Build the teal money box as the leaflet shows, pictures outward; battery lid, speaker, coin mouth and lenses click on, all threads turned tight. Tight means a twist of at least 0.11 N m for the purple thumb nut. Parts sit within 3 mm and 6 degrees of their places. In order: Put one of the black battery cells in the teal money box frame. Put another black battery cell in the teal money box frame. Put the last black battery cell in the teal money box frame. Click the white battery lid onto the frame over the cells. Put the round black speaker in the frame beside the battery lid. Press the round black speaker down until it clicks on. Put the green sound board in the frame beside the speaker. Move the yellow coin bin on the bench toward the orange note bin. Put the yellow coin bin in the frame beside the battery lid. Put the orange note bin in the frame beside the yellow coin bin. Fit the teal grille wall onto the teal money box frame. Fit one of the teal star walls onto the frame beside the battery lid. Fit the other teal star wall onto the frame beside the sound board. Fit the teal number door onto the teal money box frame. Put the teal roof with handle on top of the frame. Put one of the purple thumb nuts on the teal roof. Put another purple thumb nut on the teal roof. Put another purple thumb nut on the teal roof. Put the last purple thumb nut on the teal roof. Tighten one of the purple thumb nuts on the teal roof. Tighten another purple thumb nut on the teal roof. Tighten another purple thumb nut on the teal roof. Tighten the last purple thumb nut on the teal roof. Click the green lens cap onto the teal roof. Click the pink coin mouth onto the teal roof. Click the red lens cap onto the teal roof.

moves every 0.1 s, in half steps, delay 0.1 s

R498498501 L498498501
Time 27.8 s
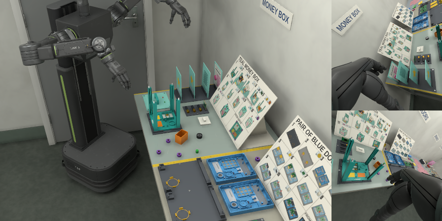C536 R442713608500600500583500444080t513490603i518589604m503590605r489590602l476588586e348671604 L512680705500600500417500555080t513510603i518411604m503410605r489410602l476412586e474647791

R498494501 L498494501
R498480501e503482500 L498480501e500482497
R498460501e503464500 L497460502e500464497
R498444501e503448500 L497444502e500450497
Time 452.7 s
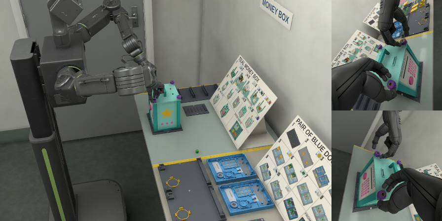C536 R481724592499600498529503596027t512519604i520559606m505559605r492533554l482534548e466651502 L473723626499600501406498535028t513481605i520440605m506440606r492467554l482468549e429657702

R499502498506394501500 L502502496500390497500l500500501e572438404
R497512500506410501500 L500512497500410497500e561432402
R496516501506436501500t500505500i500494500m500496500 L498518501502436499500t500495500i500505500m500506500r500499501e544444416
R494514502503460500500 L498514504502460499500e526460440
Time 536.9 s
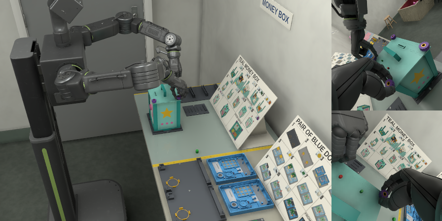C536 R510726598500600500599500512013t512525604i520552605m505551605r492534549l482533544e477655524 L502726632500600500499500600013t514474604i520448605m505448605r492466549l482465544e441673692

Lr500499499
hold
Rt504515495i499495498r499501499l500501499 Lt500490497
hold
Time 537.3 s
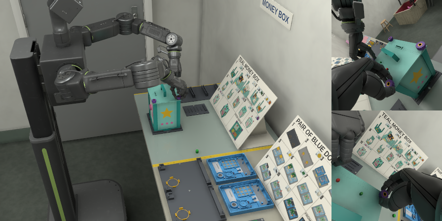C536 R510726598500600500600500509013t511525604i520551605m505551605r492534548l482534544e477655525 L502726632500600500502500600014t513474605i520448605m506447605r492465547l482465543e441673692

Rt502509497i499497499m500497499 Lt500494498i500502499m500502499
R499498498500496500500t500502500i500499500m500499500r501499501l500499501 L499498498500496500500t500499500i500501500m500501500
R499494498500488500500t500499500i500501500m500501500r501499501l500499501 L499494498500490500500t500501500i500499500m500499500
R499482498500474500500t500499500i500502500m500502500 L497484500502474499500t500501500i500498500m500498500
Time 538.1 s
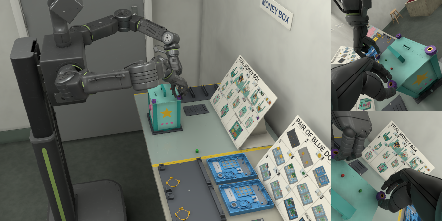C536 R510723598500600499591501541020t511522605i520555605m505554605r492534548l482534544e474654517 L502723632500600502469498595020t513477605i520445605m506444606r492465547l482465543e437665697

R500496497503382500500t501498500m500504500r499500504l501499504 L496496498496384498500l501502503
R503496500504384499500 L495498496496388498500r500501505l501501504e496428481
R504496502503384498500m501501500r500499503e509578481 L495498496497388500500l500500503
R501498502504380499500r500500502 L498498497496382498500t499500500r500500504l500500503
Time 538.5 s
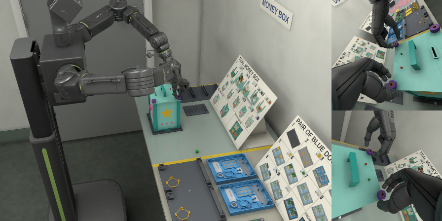C536 R509723598499600498545502589027t512519605i520559605m505559605r492534552l482533547e473659511 L502723632499600502417499556028t513481605i520440605m506441605r492466552l482467547e434653695

R500498500503372500500r500500502l500500502 L502496499498374497500r500500502
R497502500506376501500 L504498499499378496500r500500502e546494444
R496510501506398501500r500500502 L503508500499400496500l500500501
R494516502506430501500t500505500i500496500m500495500e517526549 L500516500500430497500t500494500i500506500m500506500e532506463
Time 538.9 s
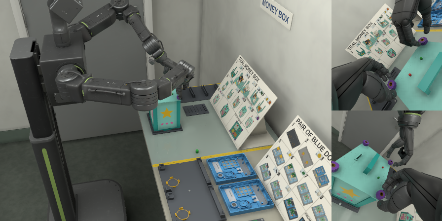C536 R510723598500600499478501597027t512519605i520559605m506559605r492534554l482532549e477672516 L502723632500600500400500491028t512481605i520440605m506440605r492466555l482467549e440651688

R496514501502460499500 L497516500502460499500e526508467
R497508502t500505500 Li500506500
R497502500499500498500t500505500i500496500m500495500 L497502500502498499500t500495500i500506500m500506500
R497500500500520500500t500504500m500495500 L497500500500518500500t500495500i500506500m500504500
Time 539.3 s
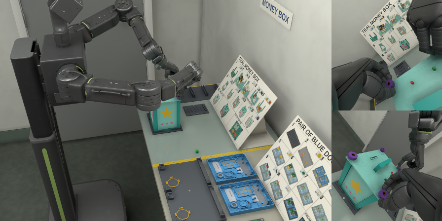C536 R510726598500600500455500589018t512524605i520555605m506555605r492533556l482533550e478673520 L502726632500600500405501468017t512476605i520446606m506446606r492466555l482467550e443652684

R497500500500546500500t500505500i500496500 L497500500500544500500t500497499i499502499m500502499
R497500500500572500500t501504499i500499500m500498499 L496500501500572500500t501492497i499503498m499504497r500500499l501500499
R497500500499594498500t502510497i499497499m499496498r500500498l500501499e481454455 L496500501500594500500t501486495i498506497m499506496r500500497l501500498e463504548
R497500500500608500500t503515495i499494498m499494497l501500498 L496500501500606500500t501485495i499507497m500507497
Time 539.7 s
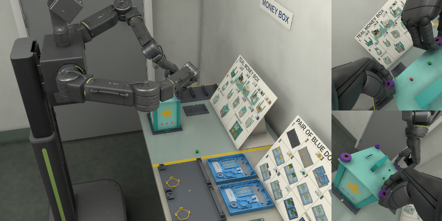C536 R510726598500600499482501598015t511526605i520554605m506553605r492533556l482533550e476670514 L502726632500600501400500494014t513474604i520447605m505447605r492466555l482467549e439653690

R497498500502612499500r500500497 L497498500500610500500i499508498l500500498
R496498501503612500500t503515495i499492497m500494497l501500498 L498498501500610500500t500487496r500500498l500500498
R496498501503610500500m500494498r500500498l500500498e494446512 L500496500499608498500t501488496m500508497r500500498e491550529
R496498501503610500500m500495498r500500498l500500498 L500498500499608498500r500500498l500500498
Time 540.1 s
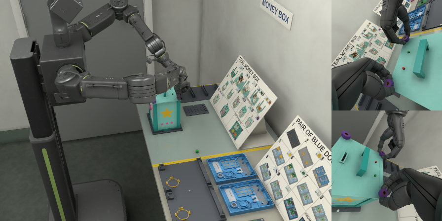C536 R510726597500600498544502590012t511528604i520554605m505551604r492533553l483533547e473657512 L502726632499600502416498554013t512473604i520448605m506447605r492466552l482467547e435654695

R497496502503612498500i498492498r500500498l500500498 L500498500496610498500
R500496503502614496500 L500498500496614498500t501486496m499506498r500500498l500499498
R500496503502608496500r500500498l500500498e520500559 L497496500496608498500
R500496503500594497500e516488569 L497496500497594500500
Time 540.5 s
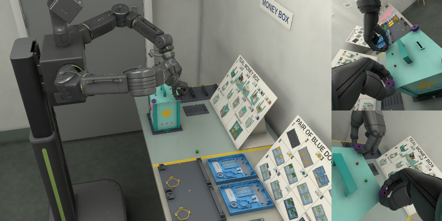C536 R510726597499600500588501547012t511528604i520554605m505551605r492533551l482533545e475656518 L502726632500600502463498593013t514474604i520448605m505448605r492466550l482466545e438669696

R500498503500568497500 L496498498497568500500t499486496r500499498l500499498
R501498502499542498500t503511497i499495499m500496499l500501499 L498498497500540500500t499490497i499505498m500504498r500499499l500500499
Rt501503500i500499500m500499500l500500501 Lt500497499i500501499m500501499r500500501l500500501
R498494501500502500500t501500500i500501500m500501500r500500501l500500501 L496496498500500500500t501500500i500499500m500499500r500501501
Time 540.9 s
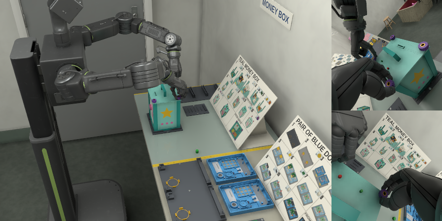C536 R510726598500600500599500512013t510526604i520553605m505550605r492533549l482533544e477655525 L502726632501600500499500600013t513474605i520449605m505448605r492465548l482466543e441673692

R498484501500482500500t501500500i500502500m500502500 L496486498500480500500t501501500i500498500m500498500l500500501
R500476500500458500500t501499500i500503500m500503500e490490468 L497476500500458500500t500501499i500497500m500498500e482472520
R497478500498424501500t501499499i500504500m500503500e483492448 L497478500502424499500t500501499i500497500m500497500e470452531
R496488498498394501500t502496499i500506500m500506500r500500501l500500501e481500438 L497486500502396499500t500505499i500494500m500494500r500500501l500500501e463430528
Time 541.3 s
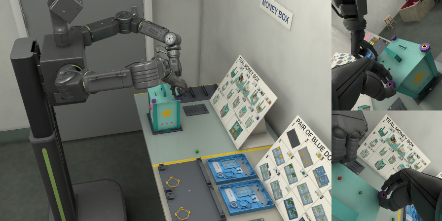C536 R510724598500600500597500525018t510523605i520555605m505553605r492533550l482533545e475653520 L502724632500600501486500599017t514476604i520446605m505446605r492466549l482466545e438669695

R498496497500382500500i500504500m500506500r500500503l500500503e483506444 L496494498499384498500t499504500r500500502l501501502e469416515
R500498497502380499500 L496496498497384500500r499499504l501501503
R503496498502384499500t501498500r500501503l500500503 L495498496496388501500l500500502e491440491
R503496500504386499500r500501503e508574477 L495498496497388500500r500500503l500500501e505480489
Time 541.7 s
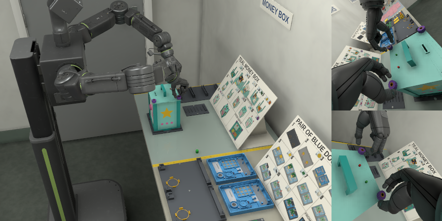C536 R509723598499600498562502579027t512520604i520559605m505559605r492533553l482533547e473655512 L502723632500600502429498570027t513480604i520441605m505441605r492466552l482467547e434655697

R503496500504382499500r500500502 L499498498498384497500m501500500r500500502l500500501
R500498500504374502500l500500501 L502496499499374496500r500500502l500500501
R497502500504374502500l500500501 L504498499498374494500e545494446
R496510501506394501500 L502508499499396496500r500500501l500500501e546490441
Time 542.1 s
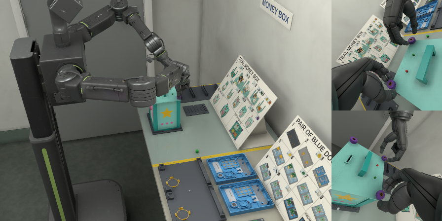C536 R510723598500600498498502600028t512519604i520559605m505559605r492533555l482533549e476669514 L502723632499600501401499511027t513481604i520441605m506441605r492466555l482466548e438655692

R494516502504422499500t500503500i500497500m500497500e517532552 L500514500499424496500t500497500i500504500m500503500l500501502e538494449
R496516501502454499500t500504500i500496500m500496500e512514538 L498514501500454497500t500496500i500505500m500504500
R496510501500476500500i500496500m500496500 L497510502m500504500
R498504501500496500500t500503500i500495500m500496500 L497504502500496500500t500497500i500505500m500505500
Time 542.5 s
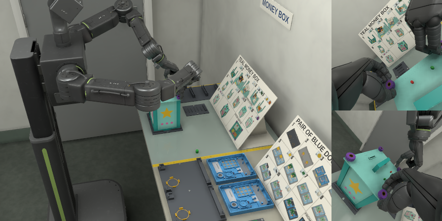C536 R510726598500600500457500590022t512522604i520557605m505556605r492533555l482533550e478673520 L502725632501600500405501469021t513478604i520444605m506443605r492466555l482467550e443654686

R498500501500514500500t500503500i500496500m500496500 L497502500501514502500t500497500i500505500m500504500
R497500500500542500500t500503500i500495500m500496500 L497500500501540502500i500505500m500505500
R497498500499568498500t500503500i500501500m500496500 L497500500500566500500t499497500i499500500m500499500
R498498497499592498500t500503500m501500500e481458452 L497498500500588500500i499502499m500502499e464504547
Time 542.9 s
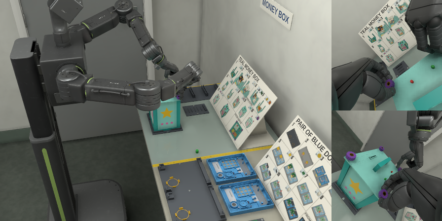C536 R510726598500600500467500595016t512525604i520554606m505553605r492533555l482533550e477672516 L502726632500600501402500480016t513476604i521448606m506447606r492466555l482467550e441655689

R499498498499606498500i499496499m500498499 L497500500500604500500t500492498i499505498m499504498r500500498l501500498
R497498500502610499500t502507498i499492498m500496498r499501499l501500499e481416479 L497498500500610500500t501488496i499509497m499508497
R496498501504610499500t502512496i499489497m499493497r500500497l501500498 L497498500499610498500t501488496r500500497
R494498499504608499500e490438507 L498496501499608498500t501488496i498509497m500508497l501500498
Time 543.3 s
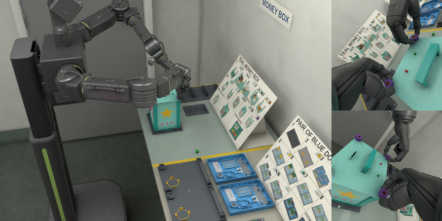C536 R510726598500600498526502597014t512526604i520553605m505551605r492534555l482533549e474660512 L502726632499600502407498537013t513473604i520448605m505447605r492466554l482467549e435655695

R494496499503610500500t503514496i498490497m500495498r500500498l501500498 L501496502498608497500r500500498
R496496501502614499500r500500498l500500498 L500496500498612497500r500500498l501500498
R498496504503616498500r500500498 L500496500496614498500t500488496r500500498l500500498
R500496503502610496500t504512496r500500498l500500498 L497496500496608501500
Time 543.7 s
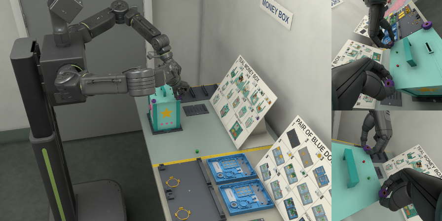C536 R510726597499600499578502563012t511527604i520553605m505550604r492533552l483533547e474655515 L502726632500600503446498584013t514474604i520448605m505448605r492466551l483467547e436665697

R500496503502598496500e517490566 L497496500496598501500i499508498m500506498r500500498l500500498e538552464
R500496503500574497500r500500498l500501498 L499496498496572501500
R498496501499548498500 L498496497497546500500
Rt505515496i499492498r500501498 L496496498498524501500t498487496r500499498l500499499
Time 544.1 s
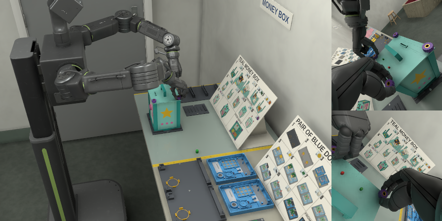C536 R510726598500600500599500516013t511525604i520552605m505549604r492533550l482534545e476654524 L502726632500600501495499600013t514474604i520449605m505449605r492466549l482467545e441672693

R497496502500512500500
R498496501500504500500 L497496500500504500500
Rt506515495m500497499r499501499l500501499
hold
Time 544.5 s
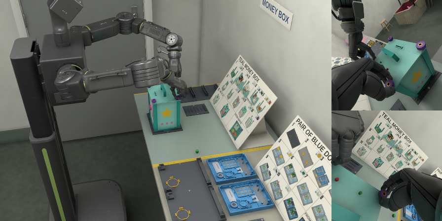C536 R510726598500600500600500509012t511526604i520552606m505550604r492534548l482534544e477654525 L502726632500600500502500600013t513475604i520449605m505449605r492465548l482466544e442672692

hold
hold
hold
Ri498491497r500501499
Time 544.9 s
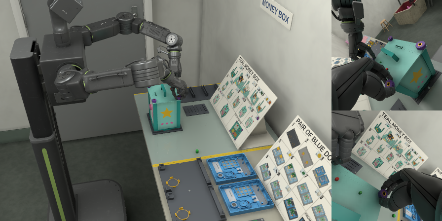C536 R510726598501600500600499509012t511526604i520552606m505550605r491535548l482535543e477654525 L502726632500600500502500600013t513475604i520449605m505449605r492465548l482466544e442672692

hold
hold
R498498501500498500500t503508498i499495498m500498499 L497496500500498500500t499492498i499504499m500503499
R498496501500494500500t500501500i500499500m500499500 L497494500500492500500t500499500i500501500m500501500
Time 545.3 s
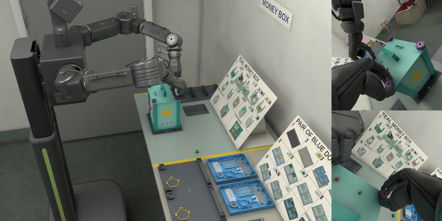C536 R510726598501600500600499509013t511525604i520552606m505550605r491536547l482535543e477654525 L502726632500600500502500600013t513475604i520449605m505449605r492465548l482466544e442672692

R498486501500480500500t500499500i500501500m500501500r500499500 L497484500500478500500t500501500i500499500m500499500
R498476501498462501500t500499500i500502500m500502500e489488471 L497476500500460500500t500501500i500498500m500498500
R497478502498426501500t500499500i500503500m500503500e483492451 L497478502500428500500t500502500i500498500m500498500e470458533
R496486501498396501500t501499500i500504500m500503500e481498438 L496486501502398499500t500503500i500498500m500497500e463436531
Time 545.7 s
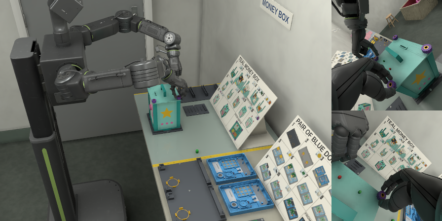C536 R510724598500600499596500529017t511523604i520554606m505552605r492535547l482535543e475653521 L502723632500600501481499598017t513477604i520447606m505447605r492465548l482466544e439669695

R496494498501382502500t501495500i500507500m500507500r500500501l500500501e482506442 L497494500499384498500t500505500i500493500m500494500r500500502l500500501e467416518
R499496496503380500500t501496500i500505500r500499505l501498503 L495496496496384498500t500503500r500499504l500500503
R503496498503384500500m500505501r500499504l500498504 L494498495496388498500t500502500r500501505l500501502e490434490
R504496499503388498500l500499502e507572475 L495496496497390500500r500501503l500501505e502474489
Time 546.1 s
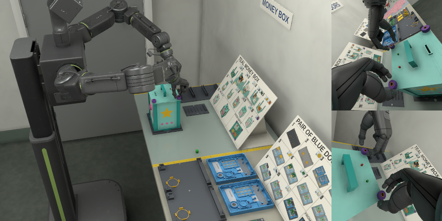C536 R509723598499600498556502583027t512519605i520560606m505558605r492534551l482533546e473654512 L502723632500600502425499566027t513480604i520441606m505441605r492465551l482467546e434655697

R503498500504386499500t501500500r500500504l500500501 L499496498497388500500r500500502
R500500500503378500500m500501500l500500501 L503496500498380497500r500500502
R497500500503372500500 L503498500499374496500
R494508502506390501500r500500502l500500501e525558556 L502506499499392496500e548494442
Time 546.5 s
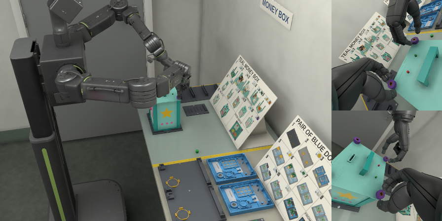C536 R510723598500600498492502600028t513519604i520560606m505559606r492534554l482533547e476669513 L502723632499600500400499505028t513481604i520440606m505441605r492466554l482467549e437655693

R494516502506418501500t500503500i500495500m500496500l501500503 L499514498500418497500t500497500i500504500m500503500r500500502
R497516502503450500500t500505500i500493500m500494500 L500516500500448497500t500495500i500506500m500505500
R497510502502472499500t500505500i500493500 L497512500502472499500t500495500i500506500m500505500
R496504501500492500500t500505500i500493500m500494500 L498506501502492499500t500495500i500507500m500505500e506498491
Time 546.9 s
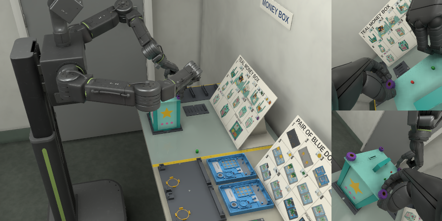C536 R510726598500600500456500590019t513523605i520555606m505555606r492533555l482533550e478674520 L502725632501600500405501468019t513477605i520445606m505445605r492466556l482467550e443654686

R497500500500510500500t500504500i500498499m500494500 L496502501500510500500t500496500i500507500m500505500
R499500498499536498500t500504500m500494500 L497500500500534500500t500496500i500503500m500506500
R499500498499562498500t500503499i499495499m500498499 L497498500500560500500t500498499i499504499m500502499
R499500498499586498500t501509497i499492498m499496497r500501498l500500499e481462452 L497498500500586500500t500492497i498506497m500504497r500500498l500500499e464504547
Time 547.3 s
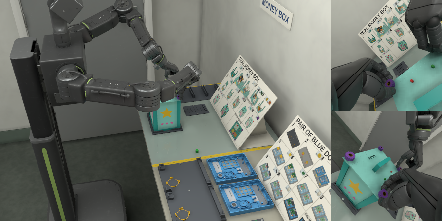C536 R510726598500600500470500595015t513525605i521553606m506552607r492533555l482533550e477673517 L502726632500600500402501483015t513475605i521448606m505448606r492466556l482467550e441654688

R499500498500604500500t501514495i498489497m499493495r500500497l500500498 L496500501500602500500t500486495i498509496m500506496l501500498
R499498498502612499500 L496498501500610500500t500485495m500507497r500500497
R496498498502614499500r500500498l501500498 L497498500500612500500i499510497l501499498
R496498498503612500500i497489497m500495499r500500498l501500498e491444501 L500498500499612498500t500488496r499500498l501500498
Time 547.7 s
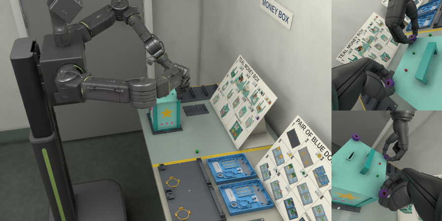C536 R510726598500600498531502595012t513526604i521552606m505550604r492534553l482533548e474662511 L502726632499600502409498541013t513473604i520447606m505446605r492466553l483467548e435654695

R494498499504612499500r500500498 L500496500499612498500m500509497r499500498
R497498500503614498500t502513496r500500498l500500498 L500496500498612497500r500500498l500500498
R498498501503616498500 L499496498496614498500
R501498502502612496500m500494497r500500498l500500498e520498559 L497496500496610501500m500507497r500500498l500500498
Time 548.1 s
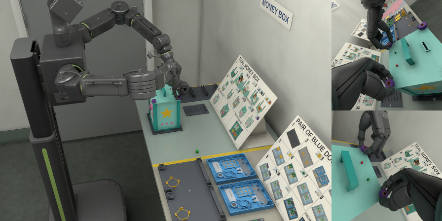C536 R510726598499600499582501558012t512526604i520552606m505551605r492534551l482533546e474658514 L502726632500600503451498587013t513473604i521448606m505448605r492466551l482467545e436664697

R500498500500600497500e518486571 L497496500496600501500
R498498501500576497500 L497496500496576501500
R497498500499550498500t502512496i499492497m500497499r500500499l500500499 L496496498497548500500t500489497i498508498m499506498r500500498l500499499
R497498500500524500500t501506499i500497499m500499500 L496498498t500495499i499503499m500502499r500500499
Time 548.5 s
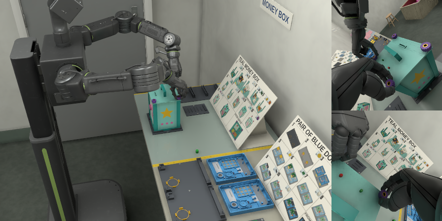C536 R510726598500600500599500514013t511525604i520551606m505550604r492533549l482533544e477657523 L502726632500600500497500600013t513474604i521449606m505448605r492466549l482467544e441672693

R497498500500506500500t501500500i500501500m500501500r500500501l500500501 L497496500500504500500t501500500i500499500m500499500r500500501l500500501
R497488500500486500500t501499500i499502500m500501500r500500501l500500501 L497488500500486500500t500501500i500498500e495484503
R497478500500468500500t501499500i499503500m500502500e491490477 L497478500500468500500t500501500i500498500m500498500r500500501l500501501e486474515
R497478500500434500500t501498500i500503500m500502500e485490454 L497476500502434499500t500502500i500498500m500498500e473460528
